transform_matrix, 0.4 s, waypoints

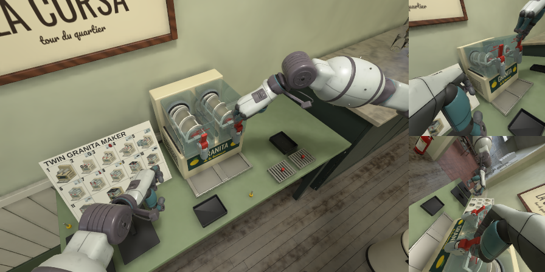R 602 -75 337, 43 1 -90, 6 100 3, 7, tips 22 37 153, 24 73 155, 9 56 78. L 540 283 226, 4 -37 -93, -92 36 -18, 28, tips 24 -24 133, 25 -92 135, 8 -54 92. Base. Camera 189 301 869, 58 -31 -75, -50 -87 -2
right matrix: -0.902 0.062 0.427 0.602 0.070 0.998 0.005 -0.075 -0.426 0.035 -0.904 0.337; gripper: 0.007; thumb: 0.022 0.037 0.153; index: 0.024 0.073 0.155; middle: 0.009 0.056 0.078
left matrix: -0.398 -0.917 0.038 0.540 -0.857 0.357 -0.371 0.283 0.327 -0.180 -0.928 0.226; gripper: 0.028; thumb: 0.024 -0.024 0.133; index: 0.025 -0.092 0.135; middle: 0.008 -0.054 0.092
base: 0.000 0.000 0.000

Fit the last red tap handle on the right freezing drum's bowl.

right matrix: -0.902 0.062 0.427 0.601 0.071 0.997 0.005 -0.075 -0.426 0.034 -0.904 0.332; gripper: 0.000; thumb: 0.025 0.057 0.147; index: 0.027 0.054 0.148; middle: 0.009 0.055 0.079
left matrix: -0.398 -0.917 0.038 0.540 -0.857 0.357 -0.371 0.284 0.327 -0.180 -0.928 0.226; gripper: 0.029; index: 0.024 -0.093 0.135
